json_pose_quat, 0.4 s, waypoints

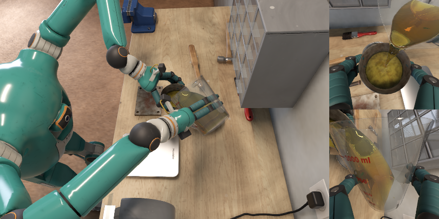R 664 -64 1115, 62 63 -47, 60 1 80, 102, tips 0 -62 145, 12 58 147, -12 56 147. L 578 38 1048, 72 -15 -67, -20 -98 0, 94, tips 0 59 146, 12 -52 147, -12 -53 146. Camera 611 -464 1721, -8 55 -83, 100 4 -7
{"right": {"position": [0.664, -0.064, 1.115], "rotation": [0.088, 0.488, 0.704, 0.508], "gripper": 0.102, "thumb": [0.000, -0.062, 0.145], "index": [0.012, 0.058, 0.147], "middle": [-0.012, 0.056, 0.147]}, "left": {"position": [0.578, 0.038, 1.048], "rotation": [0.042, 0.911, -0.089, 0.401], "gripper": 0.094, "thumb": [0.000, 0.059, 0.146], "index": [0.012, -0.052, 0.147], "middle": [-0.012, -0.053, 0.146]}}

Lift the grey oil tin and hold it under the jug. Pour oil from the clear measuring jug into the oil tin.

{"right": {"position": [0.662, -0.063, 1.118], "rotation": [0.095, 0.485, 0.706, 0.507], "gripper": 0.087, "thumb": [0.000, -0.031, 0.145], "index": [0.012, 0.035, 0.148], "middle": [-0.012, 0.034, 0.148]}, "left": {"position": [0.577, 0.038, 1.049], "gripper": 0.079, "thumb": [0.000, 0.050, 0.147], "index": [0.012, -0.046, 0.147], "middle": [-0.012, -0.045, 0.147]}}
